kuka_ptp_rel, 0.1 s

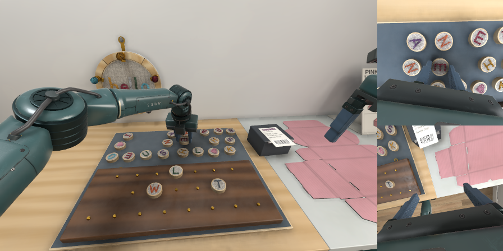R joints 140 79 -106 113 -73 111 -144, 353 -382 228, 13 -1 -99, 0 -100 1, 110. L joints 101 -2 -114 50 -75 67 -144, 617 -24 36, 24 -6 -97, -25 -97 0, 40. Torso joints 263. Base. Camera 119 -6 412, 85 -6 -53, -7 -100 0

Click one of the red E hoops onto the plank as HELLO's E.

L: PTP_REL {A1 2.14, A2 1.00, A3 -0.19, A4 2.97, A5 0.10, A6 1.02, A7 5.65}
L: GRIP(30.2)
